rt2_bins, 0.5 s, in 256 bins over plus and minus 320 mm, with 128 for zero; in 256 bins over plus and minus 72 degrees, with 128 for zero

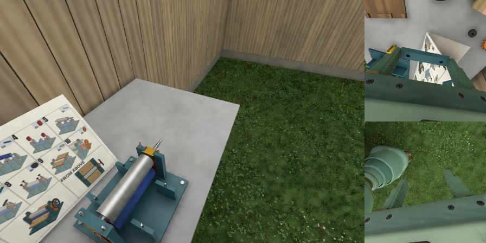R 320 -423 304, 1 1 -100, 39 -92 0, 76. L 193 484 206, 10 -25 -96, 54 83 -16, 94. Base. Head -6 43. Camera 154 -8 564, 73 -7 -68, -10 -100 0

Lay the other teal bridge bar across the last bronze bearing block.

0 128 128 128 128 128 128 80 161 88 132 118 142 121 53 128 128 128 128 128
